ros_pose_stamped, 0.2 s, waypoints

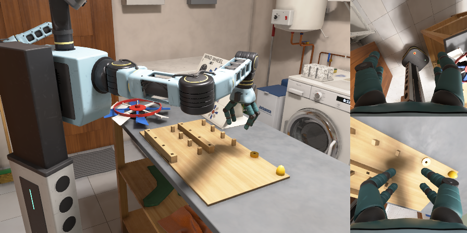R 354 -532 133, 0 1 -100, -9 -100 -1, 49, tips 18 -33 131, 19 33 131, -19 33 131, -19 -33 131. L 348 401 217, 0 0 -100, 57 -82 0, 112, tips 19 66 131, 19 -66 131, -19 -66 131, -19 66 131. Base. Camera -609 -862 553, 78 50 -37, 54 -84 0
right_pose: {position: {x: 0.3539, y: -0.5319, z: 0.1332}, orientation: {x: -0.999, y: 0.047, z: 0.001, w: 0.003}}
right_gripper: {position: 0.0494}
right_thumb: {thumb_x: 0.0182, thumb_y: -0.0330, thumb_z: 0.1312}
right_index: {index_x: 0.0186, index_y: 0.0326, index_z: 0.1309}
right_middle: {middle_x: -0.0186, middle_y: 0.0330, middle_z: 0.1307}
right_ring: {ring_x: -0.0186, ring_y: -0.0332, ring_z: 0.1309}
left_pose: {position: {x: 0.3484, y: 0.4008, z: 0.2165}, orientation: {x: -0.954, y: -0.300, z: 0.000, w: 0.001}}
left_gripper: {position: 0.1117}
left_thumb: {thumb_x: 0.0186, thumb_y: 0.0661, thumb_z: 0.1311}
left_index: {index_x: 0.0186, index_y: -0.0661, index_z: 0.1310}
left_middle: {middle_x: -0.0186, middle_y: -0.0661, middle_z: 0.1310}
left_ring: {ring_x: -0.0186, ring_y: 0.0661, ring_z: 0.1310}
base: {forward: 0.0000, left: 0.0000, turn_left: 0.000}

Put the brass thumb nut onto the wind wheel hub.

right_pose: {position: {x: 0.3403, y: -0.5968, z: 0.1055}, orientation: {x: -0.998, y: -0.062, z: 0.002, w: -0.002}}
right_gripper: {position: 0.0498}
right_index: {index_x: 0.0186, index_y: 0.0327, index_z: 0.1309}
right_middle: {middle_x: -0.0186, middle_y: 0.0333, middle_z: 0.1308}
right_ring: {ring_x: -0.0186, ring_y: -0.0334, ring_z: 0.1309}
left_pose: {position: {x: 0.3486, y: 0.4006, z: 0.2165}, orientation: {x: -0.954, y: -0.300, z: 0.000, w: 0.001}}
base: {forward: 0.0000, left: 0.0001, turn_left: 0.000}
